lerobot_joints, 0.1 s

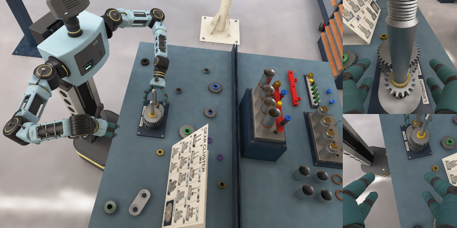R joints 83 72 -58 97 122 -105 25, 421 -289 1165, -10 50 -86, 98 19 0, 79, tips 19 -48 131, 19 48 131, -19 48 131, -19 -48 131. L joints 55 62 -79 119 94 -24 58, 450 47 966, 29 -81 -51, -94 -34 0, 95, tips 19 56 131, 19 -56 132, -19 -56 131, -19 56 131. Torso joints 733. Base. Camera 908 -653 2113, -25 49 -83, 87 49 3
{"right_j1.pos": 83.0, "right_j2.pos": 71.7, "right_j3.pos": -57.6, "right_j4.pos": 97.1, "right_j5.pos": 121.7, "right_j6.pos": -105.3, "right_j7.pos": 25.3, "right_grip.pos": 71, "right_thumb_x.pos": 18.6, "right_thumb_y.pos": -48.0, "right_thumb_z.pos": 131.0, "right_index_x.pos": 18.6, "right_index_y.pos": 47.6, "right_index_z.pos": 131.1, "right_middle_x.pos": -18.6, "right_middle_y.pos": 47.8, "right_middle_z.pos": 131.2, "right_ring_x.pos": -18.6, "right_ring_y.pos": -47.7, "right_ring_z.pos": 131.3, "left_j1.pos": 55.4, "left_j2.pos": 61.5, "left_j3.pos": -78.6, "left_j4.pos": 118.7, "left_j5.pos": 94.2, "left_j6.pos": -24.4, "left_j7.pos": 57.9, "left_grip.pos": 85, "left_thumb_x.pos": 18.7, "left_thumb_y.pos": 55.9, "left_thumb_z.pos": 131.3, "left_index_x.pos": 18.6, "left_index_y.pos": -55.7, "left_index_z.pos": 131.5, "left_middle_x.pos": -18.6, "left_middle_y.pos": -56.0, "left_middle_z.pos": 131.1, "left_ring_x.pos": -18.6, "left_ring_y.pos": 55.9, "left_ring_z.pos": 131.3, "t1.pos": 732.9, "forward.pos": 0.0, "left.pos": 0.0, "turn_left.pos": 0.0}

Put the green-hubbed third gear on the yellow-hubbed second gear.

{"right_j1.pos": 83.0, "right_j2.pos": 71.8, "right_j3.pos": -57.6, "right_j4.pos": 97.2, "right_j5.pos": 121.7, "right_j6.pos": -105.3, "right_j7.pos": 25.3, "right_grip.pos": 71, "right_thumb_x.pos": 18.6, "right_thumb_y.pos": -48.1, "right_thumb_z.pos": 131.0, "right_index_x.pos": 18.6, "right_index_y.pos": 47.9, "right_index_z.pos": 131.0, "right_middle_x.pos": -18.6, "right_middle_y.pos": 48.2, "right_middle_z.pos": 131.2, "right_ring_x.pos": -18.6, "right_ring_y.pos": -47.9, "right_ring_z.pos": 131.3, "left_j1.pos": 54.5, "left_j2.pos": 65.4, "left_j3.pos": -77.0, "left_j4.pos": 120.3, "left_j5.pos": 99.3, "left_j6.pos": -25.8, "left_j7.pos": 53.0, "left_grip.pos": 86, "left_thumb_x.pos": 18.6, "left_thumb_y.pos": 56.1, "left_thumb_z.pos": 131.3, "left_index_x.pos": 18.6, "left_index_y.pos": -56.2, "left_index_z.pos": 131.4, "left_middle_x.pos": -18.6, "left_middle_y.pos": -56.1, "left_middle_z.pos": 131.0, "left_ring_x.pos": -18.6, "left_ring_y.pos": 56.0, "left_ring_z.pos": 131.2, "t1.pos": 732.9, "forward.pos": -0.1, "left.pos": -0.1, "turn_left.pos": 0.0}
